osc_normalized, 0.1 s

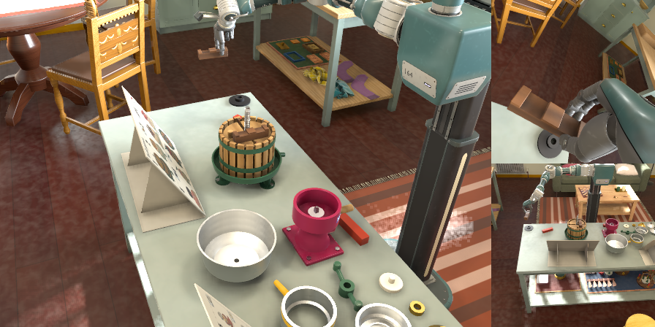R 426 -723 257, -2 -1 -100, -20 -98 1, 22, tips 15 27 124, 23 64 126, 6 65 125, -10 43 56, -22 42 51. Base. Camera 1007 875 980, -32 -74 -60, -92 39 1

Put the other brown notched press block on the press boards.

[0.002, 0.004, 0.037, 0.000, 0.000, 0.000, 0.84, 0.000, 0.000, 0.000, 0.000, 0.000, 0.000, 0.000, 0.000, 0.000, 0.000, 0.000, 0.000, 0.000, 0.000, 0.000, 0.000, 0.000, 0.000]
